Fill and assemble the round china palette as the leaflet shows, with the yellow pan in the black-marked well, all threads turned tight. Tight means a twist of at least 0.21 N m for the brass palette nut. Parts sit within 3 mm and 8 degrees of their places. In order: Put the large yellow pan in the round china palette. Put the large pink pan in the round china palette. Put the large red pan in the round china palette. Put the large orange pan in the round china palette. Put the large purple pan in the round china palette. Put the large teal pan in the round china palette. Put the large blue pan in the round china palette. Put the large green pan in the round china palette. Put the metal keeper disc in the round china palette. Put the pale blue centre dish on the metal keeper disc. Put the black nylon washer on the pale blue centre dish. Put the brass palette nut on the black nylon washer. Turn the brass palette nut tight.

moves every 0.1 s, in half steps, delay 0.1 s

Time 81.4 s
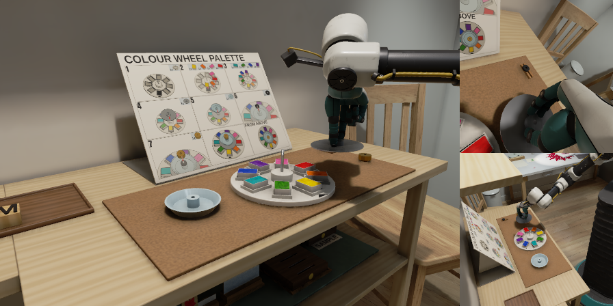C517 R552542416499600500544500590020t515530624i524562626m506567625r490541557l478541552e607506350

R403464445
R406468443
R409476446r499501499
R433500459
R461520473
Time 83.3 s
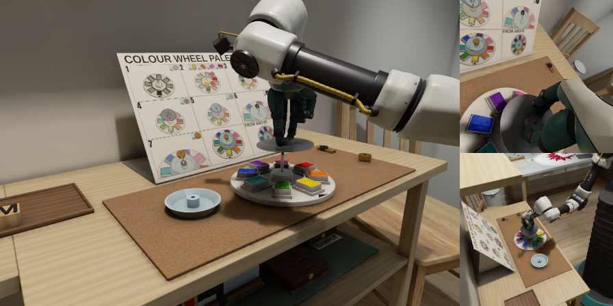C517 R525539400500600500544500590020t515530624i524562626m506567625r490543556l478542551e576517332

R497510495503500505500
R499510496
R501512496
R500512498
R498512498
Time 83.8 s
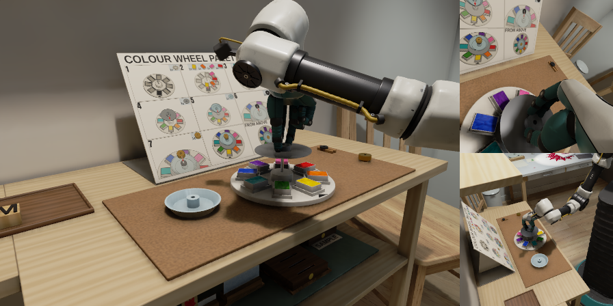C517 R525542400497600502544500590020t515530624i524562626m506567625r490543556l478542551e577518330

R498510498
R500504498
Rm499495499
hold
hold
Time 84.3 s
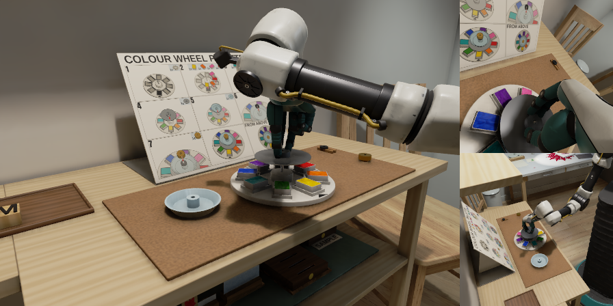C517 R525545400497600502544500590020t515530624i524562626m506567625r490543556l478542551e577518330

R500510498
R500522498
R500528498
R500526498
R500522498
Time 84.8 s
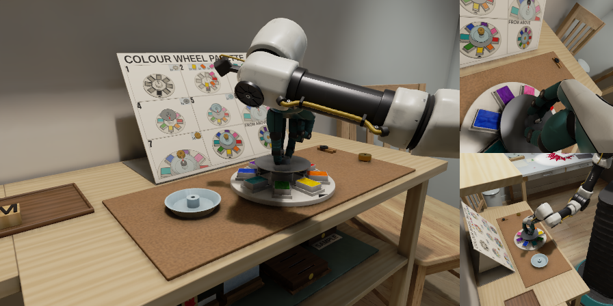C517 R525550400497600502544500590020t515530624i524562626m505568625r490543556l478542551e578519329

R500514498502500502500
R500506498
hold
hold
Rt501507498i499496499m500497499
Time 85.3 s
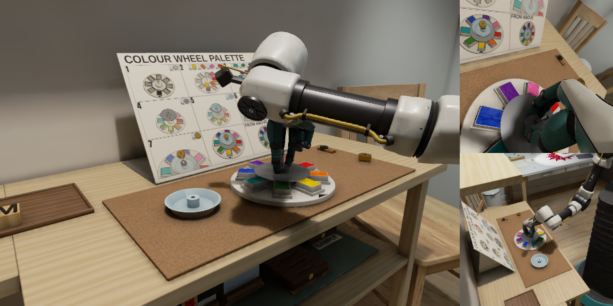C517 R525553400496600502544500590021t515529624i524563626m505567625r490543556l478542551e579519328

Rt499500500i500499500m500499500
Rt500498500i500502500m500502500
Rt500496500i500504500m500505500
Rt500491500i500512500m500510500r500499502l500499501
Rt500489500i500512499m500511500r501497503l501498505
R498498498t500490500i499510499m501510500r500498506l500499503
Rt500493500i499503500r500499504l501498503
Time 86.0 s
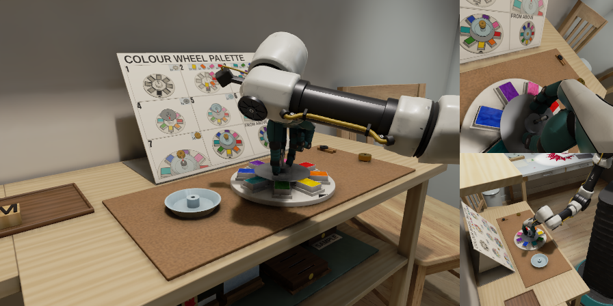C517 R525553400496600502544500590042t515520624i524575625m506578625r490540558l478540554e579519328

R498490498i500499501l501498503
R500478498t500501500m500497501r500500505l501499505
R500460500t500504500i500498500
R500444498m500495500
R491432492500502498500t500503500i500498500m500498500
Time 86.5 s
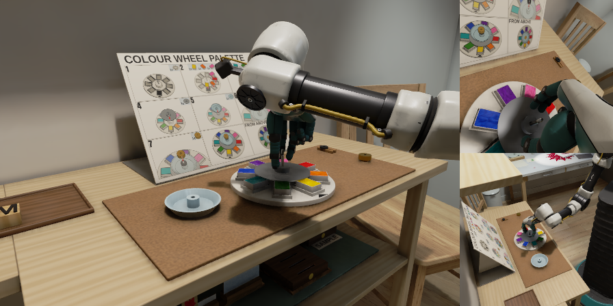C517 R525548400496600502544500590044t515518624i524575626m506578626r490540566l479539560e578519329

R477424483498506498500t501511498i500494499m500495499r500501498l500501498
R453440472498510498500t500503500i500498500m500498500r500501500l500500499
R431476459498512498500t500498500i500502500r500500501
R419512448498514498500l500500501
R414526445498514500500
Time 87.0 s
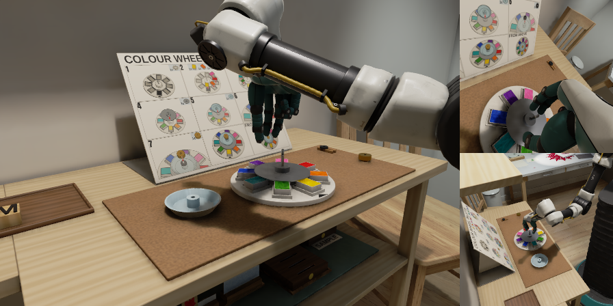C517 R514536394498600501551500586037t515522624i524573626m506574625r490540566l478539559e565517327

R417530448498514500500
R419532448500514498500
R419530448500514498500
R421530449498514500500
R433530457498512500500
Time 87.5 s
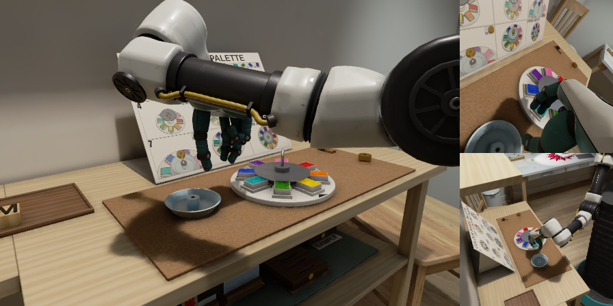C517 R490545379500600501562500578040t515520624i524574626m506575625r490540566l478539560e541508315

R455532470500510500500
R475524482500506502500
R491512492
R499500496
hold
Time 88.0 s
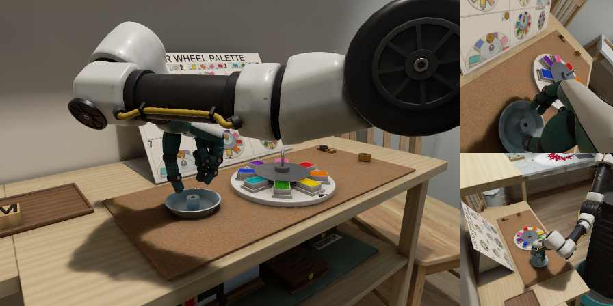C517 R484551375500600500566500575040t515520624i524574626m506575625r490540566l478539560e536504314

hold
R500516498t500503500i500498500m500498500r500500499
R502534498t501514498i499493499m500493498r500500498l501500498
R502538498500500498500t500506499i500497499m500497499r500500499l501500500
R502528498t501514497i499492498m500493498r500500498l500500498
